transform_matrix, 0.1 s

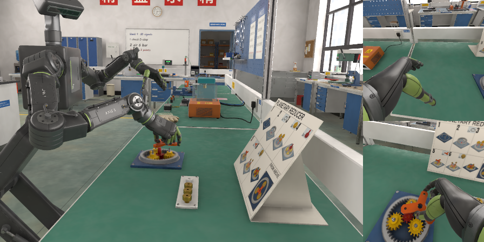R 480 -214 87, 14 48 -86, 96 -27 1, 41, tips 15 10 124, 15 86 125, 7 45 63, -10 43 56, -22 42 50. L 438 272 254, 12 -53 -84, -98 -22 -1, 96, tips 15 12 123, 21 -106 124, 4 -106 125, -13 -107 122, -28 -104 102. Base. Camera 399 -1332 399, 11 97 -20, 99 -11 2
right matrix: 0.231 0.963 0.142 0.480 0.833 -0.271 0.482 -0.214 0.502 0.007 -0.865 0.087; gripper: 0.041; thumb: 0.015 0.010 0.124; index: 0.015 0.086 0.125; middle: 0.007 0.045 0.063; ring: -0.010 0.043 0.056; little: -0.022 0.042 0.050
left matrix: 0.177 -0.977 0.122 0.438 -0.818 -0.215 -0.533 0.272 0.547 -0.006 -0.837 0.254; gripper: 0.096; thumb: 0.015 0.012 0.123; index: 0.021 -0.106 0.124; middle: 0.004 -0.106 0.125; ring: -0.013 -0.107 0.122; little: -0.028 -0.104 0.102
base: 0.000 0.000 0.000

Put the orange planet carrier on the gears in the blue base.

right matrix: 0.182 0.977 0.112 0.471 0.846 -0.213 0.489 -0.188 0.502 0.006 -0.865 0.079; gripper: 0.026; thumb: 0.016 0.027 0.123; index: 0.016 0.069 0.124; little: -0.021 0.042 0.050
